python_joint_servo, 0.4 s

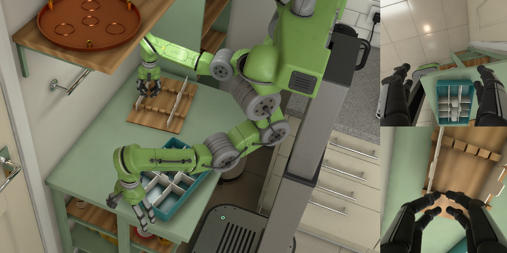R joints -1 14 36 46 140 118 -62, 581 -186 856, 0 0 -100, -92 -40 0, 8, tips 18 -13 146, 18 12 146, -18 12 147, -18 -12 147. L joints 45 -28 82 59 120 148 -121, 346 463 972, 0 -1 -100, 97 -26 0, 126, tips 18 74 147, 18 -74 147, -18 -74 147, -18 74 147. Torso joints 771. Base. Camera -60 1252 2269, 21 -67 -71, -93 -37 8
right.servo_j([-0.020, 0.247, 0.622, 0.804, 2.451, 2.059, -1.087])
right.gripper.move(0.008)
right.move_thumb(0.018, -0.013, 0.146)
right.move_index(0.018, 0.012, 0.146)
right.move_middle(-0.018, 0.012, 0.147)
right.move_ring(-0.018, -0.012, 0.147)
left.servo_j([0.791, -0.486, 1.428, 1.028, 2.092, 2.591, -2.108])
left.gripper.move(0.126)
left.move_thumb(0.018, 0.074, 0.147)
left.move_index(0.018, -0.074, 0.147)
left.move_middle(-0.018, -0.074, 0.147)
left.move_ring(-0.018, 0.074, 0.147)
torso.move(0.771)
base.move(0.000, 0.000, 0.000)

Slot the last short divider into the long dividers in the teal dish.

right.servo_j([0.156, 0.494, 0.432, 0.674, 2.546, 1.891, -0.920])
right.gripper.move(0.009)
right.move_thumb(0.018, -0.012, 0.146)
right.move_index(0.018, 0.012, 0.147)
left.servo_j([0.791, -0.488, 1.429, 1.029, 2.091, 2.592, -2.109])
